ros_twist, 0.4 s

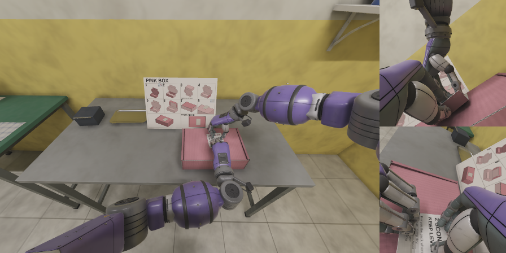R 544 -135 108, -9 -4 -99, 40 92 -7, 26, tips 15 27 125, 21 68 125, 4 68 126, -13 68 122. L 484 -130 106, 77 3 -64, -64 -2 -77, 0, tips 15 -41 124, 20 -52 125, 4 -51 125, -13 -51 120. Base. Head 0 45. Camera 138 0 581, 71 0 -71, 0 -100 0

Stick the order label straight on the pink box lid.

right_twist: {linear: {x: -0.001, y: 0.001, z: -0.037}, angular: {x: 0.00, y: 0.00, z: 0.00}}
right_gripper: {position: 0.026}
right_thumb: {thumb_x: 0.000, thumb_y: 0.000, thumb_z: 0.000}
right_index: {index_x: 0.000, index_y: 0.000, index_z: 0.000}
right_middle: {middle_x: 0.000, middle_y: 0.000, middle_z: 0.000}
right_ring: {ring_x: 0.000, ring_y: 0.000, ring_z: 0.000}
left_twist: {linear: {x: -0.001, y: 0.000, z: -0.003}, angular: {x: 0.00, y: 0.00, z: 0.00}}
left_gripper: {position: 0.000}
left_thumb: {thumb_x: 0.000, thumb_y: 0.000, thumb_z: 0.000}
left_index: {index_x: 0.000, index_y: 0.000, index_z: 0.000}
left_middle: {middle_x: 0.000, middle_y: 0.000, middle_z: 0.000}
left_ring: {ring_x: 0.000, ring_y: 0.000, ring_z: 0.000}
cmd_vel: {linear: {x: 0.000, y: 0.000}, angular: {z: 0.000}}
head: {pan: 0.00, tilt: 0.00}
